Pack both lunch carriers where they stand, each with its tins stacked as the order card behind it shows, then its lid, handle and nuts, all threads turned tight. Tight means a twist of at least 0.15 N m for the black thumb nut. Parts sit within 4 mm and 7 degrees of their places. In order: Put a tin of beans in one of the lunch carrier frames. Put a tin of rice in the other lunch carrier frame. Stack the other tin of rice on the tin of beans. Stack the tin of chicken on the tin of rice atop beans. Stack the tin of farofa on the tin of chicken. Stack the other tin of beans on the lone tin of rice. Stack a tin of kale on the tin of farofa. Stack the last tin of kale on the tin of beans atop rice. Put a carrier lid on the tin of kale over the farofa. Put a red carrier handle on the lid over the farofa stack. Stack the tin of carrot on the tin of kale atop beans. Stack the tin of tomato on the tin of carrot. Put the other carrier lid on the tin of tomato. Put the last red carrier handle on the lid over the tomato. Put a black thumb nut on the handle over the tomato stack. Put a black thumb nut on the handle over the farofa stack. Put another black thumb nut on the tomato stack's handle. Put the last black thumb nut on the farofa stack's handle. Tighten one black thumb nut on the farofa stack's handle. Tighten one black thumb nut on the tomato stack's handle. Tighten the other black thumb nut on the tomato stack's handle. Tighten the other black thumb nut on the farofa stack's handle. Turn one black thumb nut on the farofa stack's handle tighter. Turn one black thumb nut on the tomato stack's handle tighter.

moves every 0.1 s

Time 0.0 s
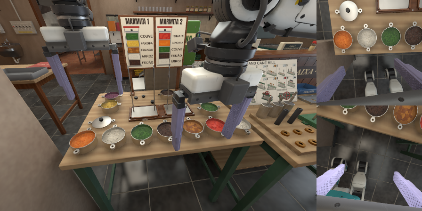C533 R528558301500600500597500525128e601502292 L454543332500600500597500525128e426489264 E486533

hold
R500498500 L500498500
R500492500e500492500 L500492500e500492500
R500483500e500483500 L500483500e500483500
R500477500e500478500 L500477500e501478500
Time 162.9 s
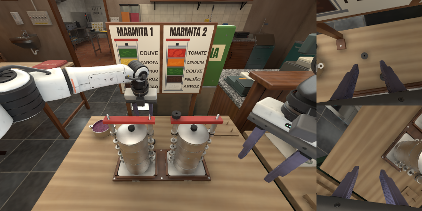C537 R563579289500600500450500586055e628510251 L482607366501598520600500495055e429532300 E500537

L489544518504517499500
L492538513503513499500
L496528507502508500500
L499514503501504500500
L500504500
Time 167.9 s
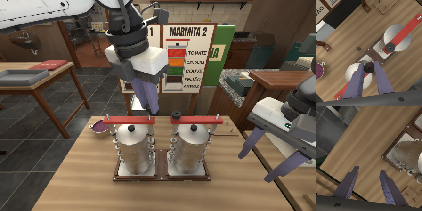C537 R563579289500600500450500586055e628510251 L494555320514597520581500441025e414503287 E500537

L498504497
L499505498
L499506499
L499506500
L500506500
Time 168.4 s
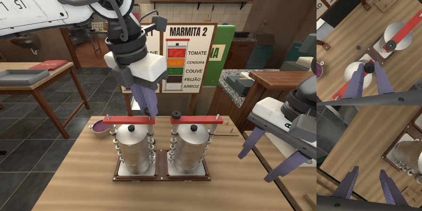C537 R563579289500600500450500586055e628510251 L494558319514597520581500441025e413504287 E500537

L500505500
L500505500
L500506500
L500506500
L500505500
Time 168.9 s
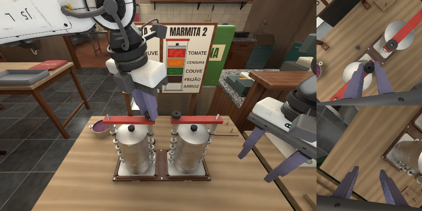C537 R563579289500600500450500586055e628510251 L494561319514597520581500441025e412506288 E500537

L500503500
hold
hold
R499488501 L500501500500501500514
R496475503499500501500 L500500500
R489464509
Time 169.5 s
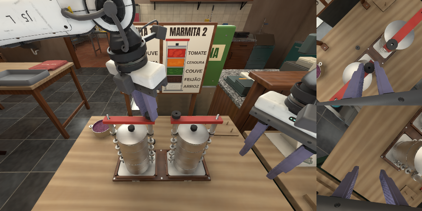C537 R562573290499600500450500586055e627508251 L494561319515597520580500441025e412506288 E500537

R482459515499500502500 L500499500
R474460521499500502500 L500491500
R469466526499500502500e469471522 L499481501500498500500
R465472530498500503500 L496473503499493501500
R463477532499500503500 L493471506498487501516
